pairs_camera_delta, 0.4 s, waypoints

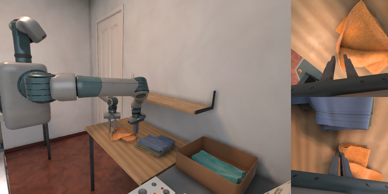R -81 309 1182, -4 94 34, -77 19 -61, 7. L -280 293 1188, -4 99 13, 100 3 7, 29. Base. Camera 564, 4 -98 -19

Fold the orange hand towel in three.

R: position x=+0 y=+0 z=+0 rotation rx=+0.1 ry=+0.0 rz=-0.1 grip=-1 | L: position x=+0 y=+20 z=+2 rotation rx=+0.2 ry=-1.8 rz=-0.2 grip=-7 | base forward=+0 left=+0 turn_left=+0.0
